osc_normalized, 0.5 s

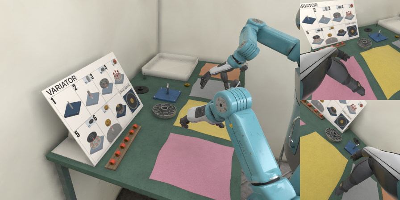R 490 -93 103, 0 0 -100, 100 -3 0, 96, tips 15 -12 123, 21 106 124, 4 106 125. L 478 241 125, -16 -56 -82, -98 -1 20, 96, tips 15 12 123, 21 -106 124, 4 -106 125. Base. Camera 408 853 565, 35 -79 -50, -92 -40 0

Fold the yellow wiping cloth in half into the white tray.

[0.000, 0.000, 0.000, 0.000, 0.000, 0.000, -1.00, 0.000, 0.000, 0.000, 0.000, 0.000, 0.000, 0.000, 0.000, 0.000, 0.031, -0.548, 0.029, 0.138, -0.023, -0.168, -1.00, 0.000, 0.000, 0.000, 0.000, 0.000, 0.000, 0.000, 0.000, 0.000, 0.000, 0.000, 0.000]
